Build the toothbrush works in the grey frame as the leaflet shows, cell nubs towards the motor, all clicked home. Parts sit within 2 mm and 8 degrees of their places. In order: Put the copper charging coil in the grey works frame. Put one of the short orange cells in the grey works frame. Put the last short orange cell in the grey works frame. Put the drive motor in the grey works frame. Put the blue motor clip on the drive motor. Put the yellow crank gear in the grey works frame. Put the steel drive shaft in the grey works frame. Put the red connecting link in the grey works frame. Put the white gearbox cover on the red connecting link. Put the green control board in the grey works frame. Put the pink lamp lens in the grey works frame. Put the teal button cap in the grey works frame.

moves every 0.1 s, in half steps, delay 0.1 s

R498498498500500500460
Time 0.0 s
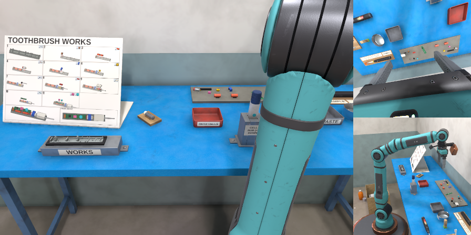C532 R600529447500600500400500501110

R500506502500496500460
R504520508500488500460
R510542518500474500460
R514564526500462500460
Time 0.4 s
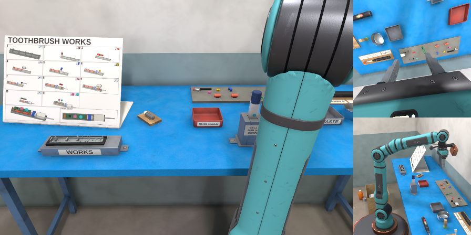C532 R601532449500600500400500494048

R518584535500450500477
R522600539500442500500
R524610542500436500500
R525614543502434501500
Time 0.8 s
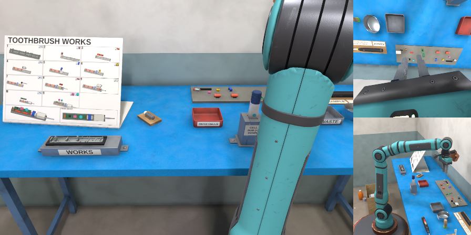C532 R605549456500600499408500462025

R524616542502432501500
R523616542503432499500
R523616538501434498500
R520618535500434500500
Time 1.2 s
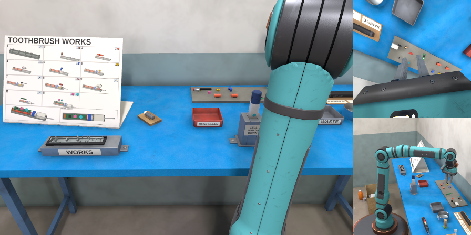C532 R610571464500600500431500427025

R517618530500434500500
R514616527500436500500
R511604522502442499500
R507590514502452499500
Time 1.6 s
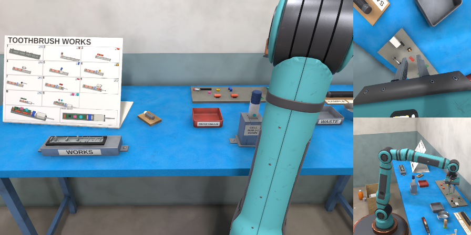C532 R613592469500600500465500406025

R505568507502462499500
R501550502500472500500
R500532500500482500500
R498518498
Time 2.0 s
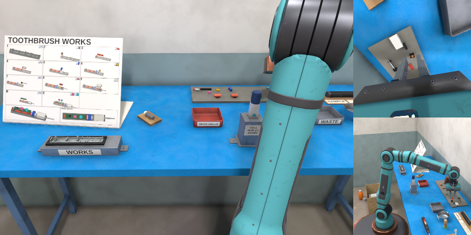C532 R614603471500600500484500401025

R498508498
R498500498
hold
hold
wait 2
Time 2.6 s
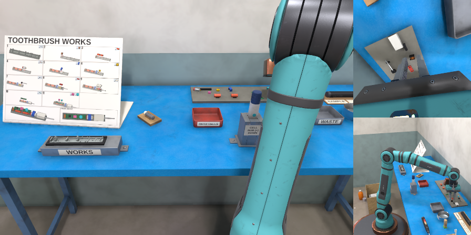C532 R614604471500600500485500401025

R497496496
R497494496
hold
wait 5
R498506498
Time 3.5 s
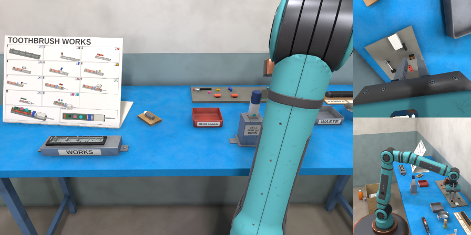C532 R613604470500600500485500401025

R496512501
R496516501
R498510500
R500506498
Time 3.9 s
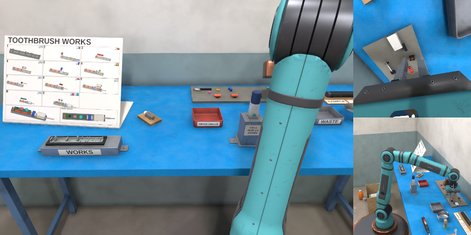C532 R613606471500600500485500401025

R500500498
hold
hold
R498496498500500500476
hold
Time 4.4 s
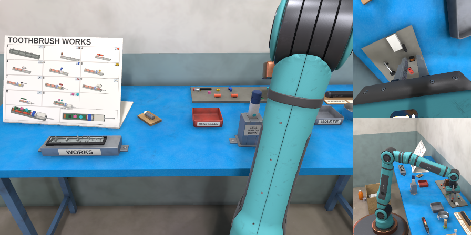C532 R613607471500600500485500401025

hold
R498498498
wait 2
R498482498
R495464497
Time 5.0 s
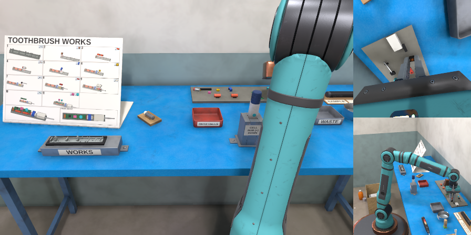C532 R613606471500600500485500401014

R487442494500498500500
R472432486
R442438476
R412452464500498500500
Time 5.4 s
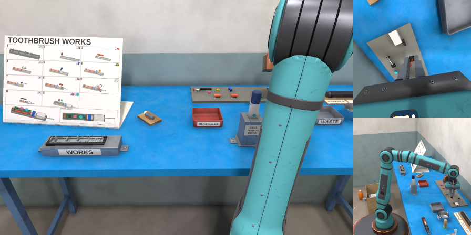C532 R609596469500600500486500401014

R380472452
R363486444500496500500
R353496441
R351498439500496500500
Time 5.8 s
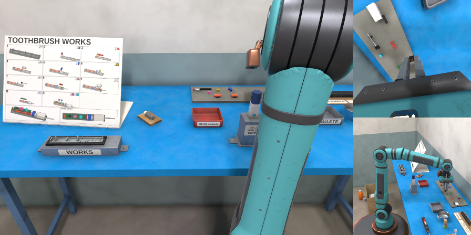C532 R587593460501600500488500401014

R349498441500496502500
R349498440
R350498439
R348498438500498502500
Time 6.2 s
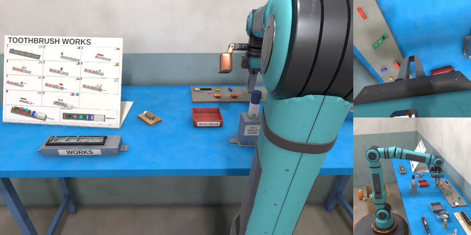C532 R560593450501600500489500401014

R349498440500496502500
R349500440
R351498441500496502500
R352498440
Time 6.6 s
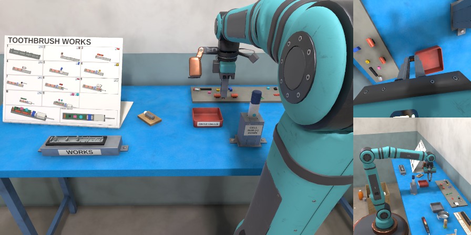C532 R533593439501600500491500400014

R350498440500496502500
R350500439
R349498440498496502500
R349498442
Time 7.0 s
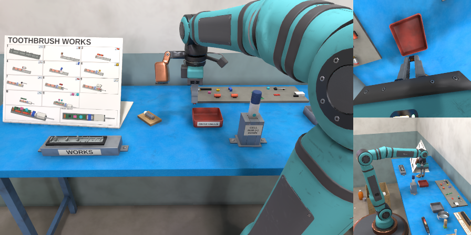C532 R507593429501600501493501400014

R349498441498496504500
R350500440
R350498439500496502500
R348498440500496502500
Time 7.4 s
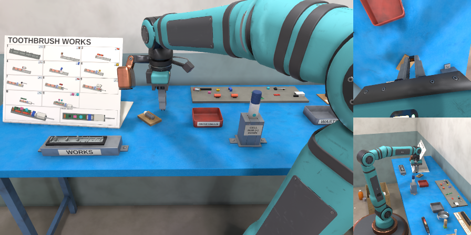C532 R481593418501600500495500400014

R349498440
R349500439498496502500
R350500440
R348498439498496502500
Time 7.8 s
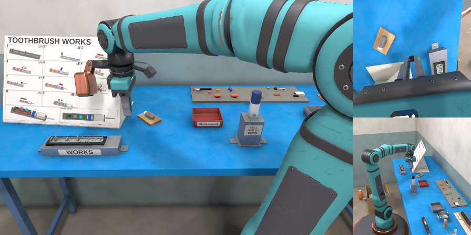C532 R454593408501600500498500400014

R348498440
R350498440
R359498445500498502500
R371500448500496502500
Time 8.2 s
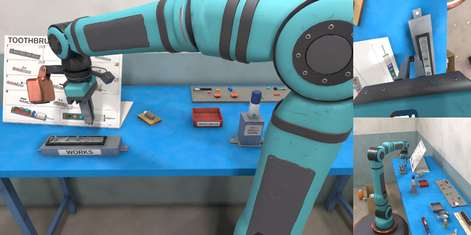C532 R428593397501600500499500400014

R391500458
R410500465
R436504476
R460510482
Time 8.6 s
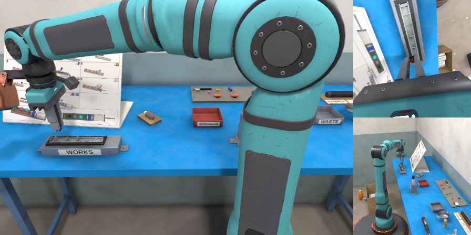C532 R411593391501600500500500400014

R480512490
R494510496
hold
hold
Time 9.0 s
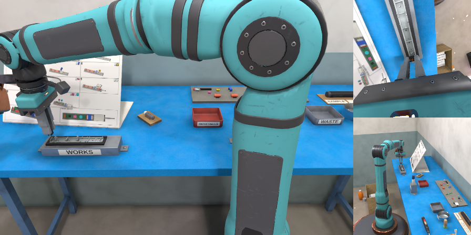C532 R408596390500600500500500400014

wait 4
R504498498
hold
hold
hold
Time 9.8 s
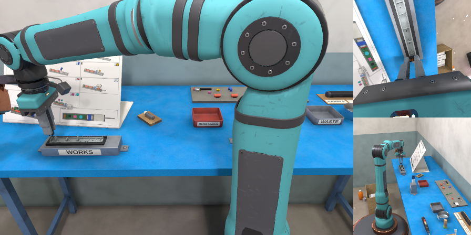C532 R409596390500600500500500400014

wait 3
R504500496500498500500
R504502494
R504508494
R502510496
R504510498
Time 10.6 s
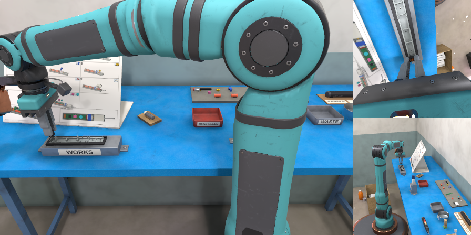C532 R409597389500600500501500400014

R504508498
R504508498
R504508498
R502508498
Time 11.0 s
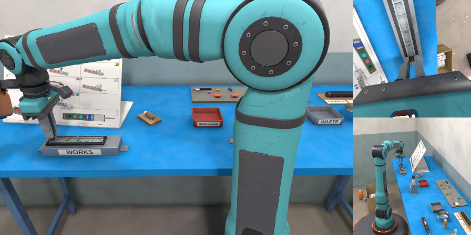C532 R409599389500600500501500400014

R502508498
R500506498
hold
hold
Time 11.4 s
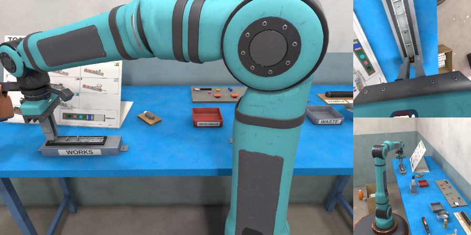C532 R409600389500600500501500400014

hold
hold
hold
R502500498
R502496498
hold
hold
R502498498
R502500498
R502502498
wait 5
R502500498
R502496498
hold
hold
R502498498
R502502498
hold
R502502500
hold
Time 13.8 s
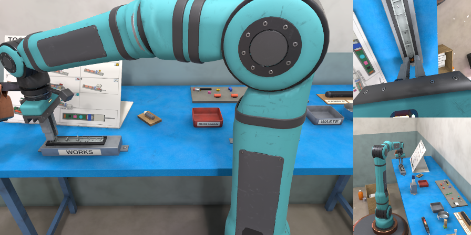C532 R409600389500600500501500400014

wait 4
R502500498
R502496498
hold
hold
R502498498
R502502498
hold
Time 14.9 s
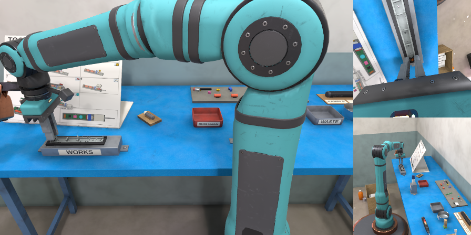C532 R409600389500600500501500400014

R500502498
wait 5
R502500500
R502496500
hold
R502496498
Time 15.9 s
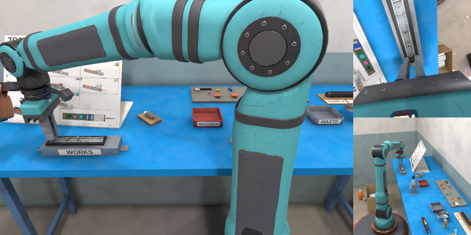C532 R409600390500600500501500400014

R502498496
R502502498
hold
R502502498
hold
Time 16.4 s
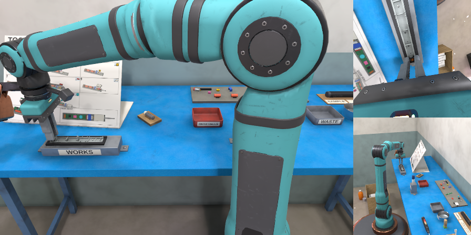C532 R409600389500600500501500400014

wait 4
R502500498
R502496498
hold
R502496500
R502498500
R500502500
hold
R502502498
